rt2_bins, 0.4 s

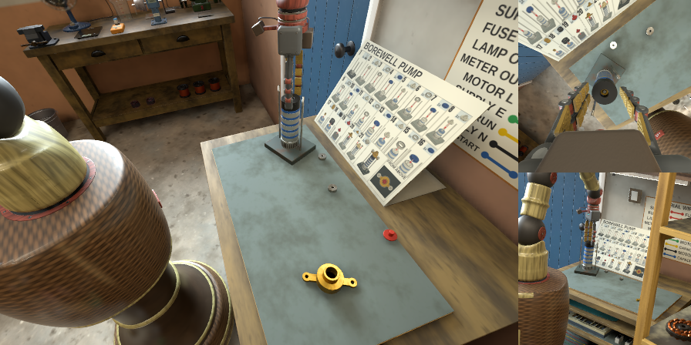R 635 -87 204, 0 0 -100, -77 -64 0, 64. Base. Camera 218 -561 555, 36 59 -72, 81 -58 -8

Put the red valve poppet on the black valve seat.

0 124 102 163 129 127 138 131 128 128 128
